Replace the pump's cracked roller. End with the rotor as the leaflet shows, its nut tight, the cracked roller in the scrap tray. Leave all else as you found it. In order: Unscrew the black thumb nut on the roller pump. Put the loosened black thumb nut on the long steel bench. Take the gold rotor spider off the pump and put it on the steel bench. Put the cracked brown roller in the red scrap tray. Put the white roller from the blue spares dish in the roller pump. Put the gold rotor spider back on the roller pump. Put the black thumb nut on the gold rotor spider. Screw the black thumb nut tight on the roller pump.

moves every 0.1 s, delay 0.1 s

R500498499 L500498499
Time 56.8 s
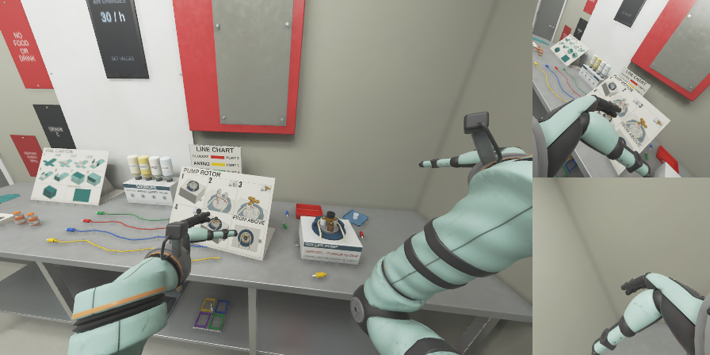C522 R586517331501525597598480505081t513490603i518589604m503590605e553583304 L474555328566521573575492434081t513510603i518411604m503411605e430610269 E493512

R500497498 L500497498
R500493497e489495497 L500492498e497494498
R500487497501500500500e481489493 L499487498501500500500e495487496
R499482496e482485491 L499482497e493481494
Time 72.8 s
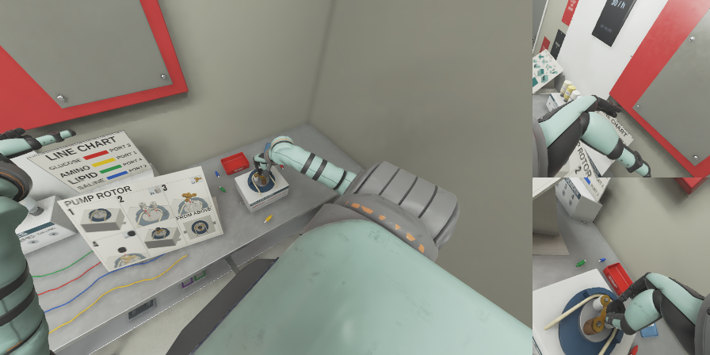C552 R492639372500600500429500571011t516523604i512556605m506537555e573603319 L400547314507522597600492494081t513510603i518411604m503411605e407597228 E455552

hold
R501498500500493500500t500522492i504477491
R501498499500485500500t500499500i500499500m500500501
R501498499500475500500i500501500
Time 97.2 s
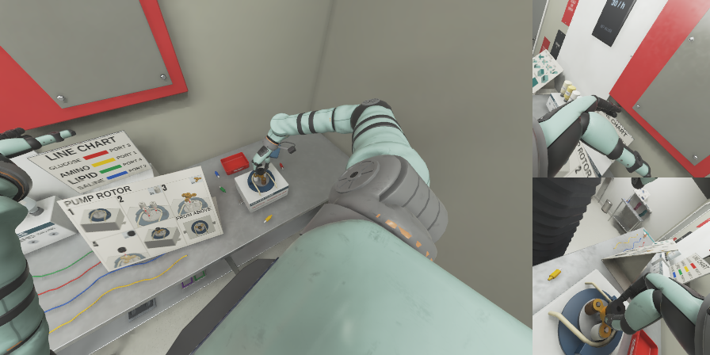C552 R492638372499600500427499432014t515521604i512557606m506538553e558565351 L399547314507522597600492494081t513510603i518411604m503411605e407597228 E455552

R498498499500445500500e453508509
R498497499500446499500t497511497i503485495
R498497499501446499500t496511498i502486496
R498498499501445499500t497509498i502488497
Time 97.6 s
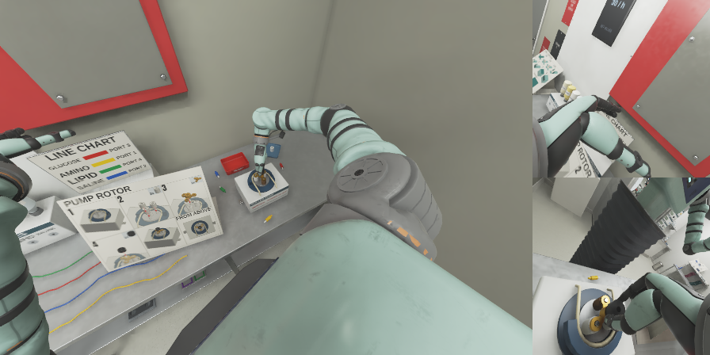C552 R493638372499600499500499400014t515521604i513556606m506538553e540568354 L400547314507522597600492494081t513510603i518411604m503411605e407597228 E455552

R498497499501445499500t497511497i501486496
R498497498501446499500t498514496i502484495e478498501
R498497498500446499500t498512497i502485496
R498497498500445499500t497511497i502486496
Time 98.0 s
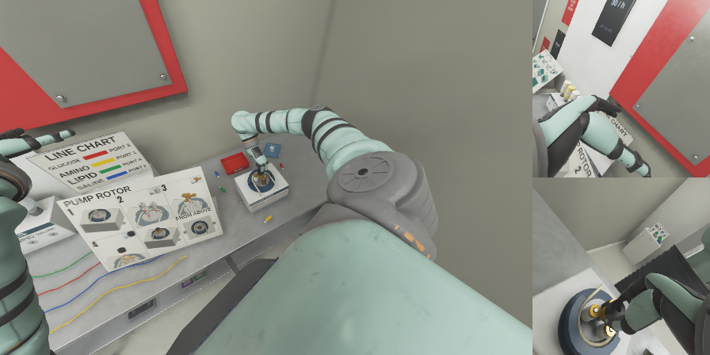C552 R493638372500600500574500433014t514521604i513557606m506538553e532568353 L400547314507522597600492494081t513510603i518411604m503411605e407597228 E455552

R498497497501450500500
R498497497501460500500t497510497
R498497497500473499500i502487496
R498497497500487499500
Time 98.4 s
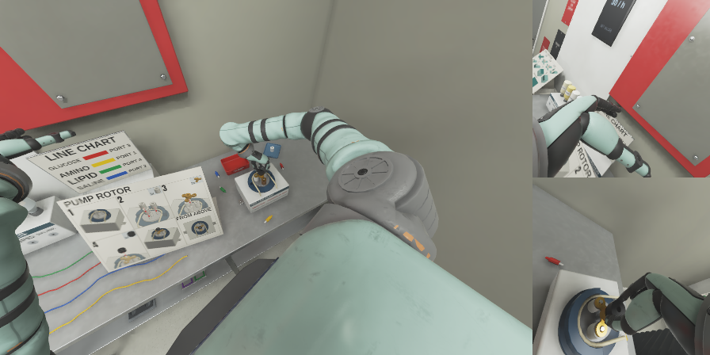C552 R493638372500600500600500494014t514521604i513557606m506538553e534570353 L400548313507522597600492494081t513510603i518411604m503411605e407597228 E455552

Rt497513496i502484495
Rt499517495i503480493
Rt499519494i503479492
R500498498
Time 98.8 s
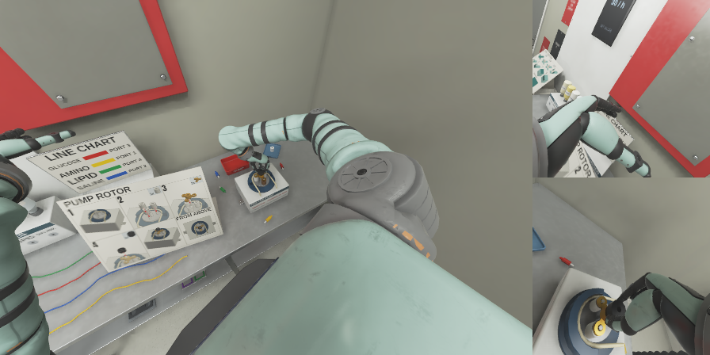C552 R493638372501600500600499500013t514521604i513556606m506538553e534570352 L400548313507522597600492494081t513510603i518411604m503411605e407597227 E455552

hold
hold
hold
R499497497500507500500t499512497i502487496
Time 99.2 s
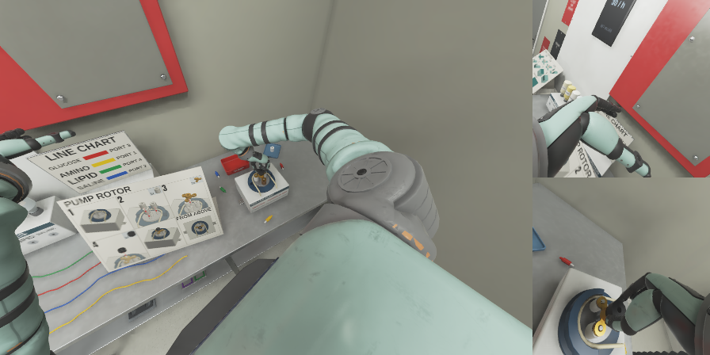C552 R493639372501600500600499500013t514521604i513556605m506538553e535570353 L400548313507522597600492494081t513510603i518411604m503411605e407597228 E455552

R498497496500515500500t500502500i500498500
R498497496500525500500t500499500i500501500
R499497496500535500500t501498500i500501500
R499497497500544500500t500498500i500501500
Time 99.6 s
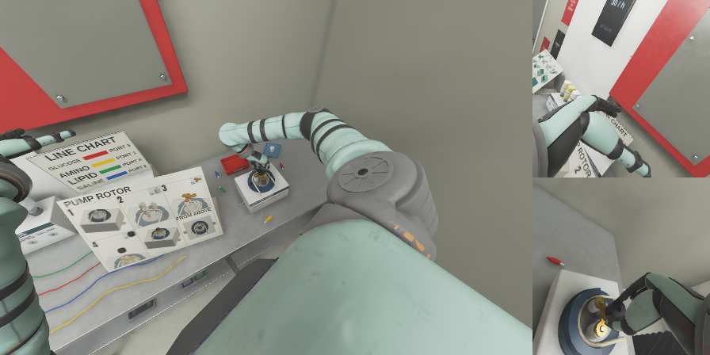C552 R493638372501600500596499471016t514520604i513558606m506538553e531568353 L400547314507522597600492494081t513510603i518411604m503411605e407597228 E455552

R499498498500549500500t500498500i500501500
R500498499500550500500t500497500i500503500
R501498500500551500500t500498500i500503499
R501498499500551500500
